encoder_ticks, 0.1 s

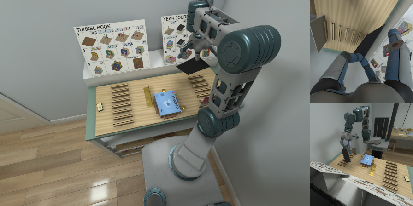R joints 48 -59 7 96 43 62 -9, 556 -189 278, 19 -29 -94, 90 -33 28, 0, tips 0 -8 156, 101 0 154, 0 7 157, -106 0 152. Torso joints 581. Base. Head -10 58. Camera 8 151 738, 52 -9 -85, -17 -99 0
2596,1381,2122,3146,2539,2758,1949,0,0,-8,156,101,0,154,0,7,157,-106,0,152,581,0,0,2048,1935,2709

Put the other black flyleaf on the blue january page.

2682,1322,2030,3225,2344,2753,2201,0,0,18,138,99,0,155,0,-31,124,-108,0,151,581,0,0,2048,1935,2708
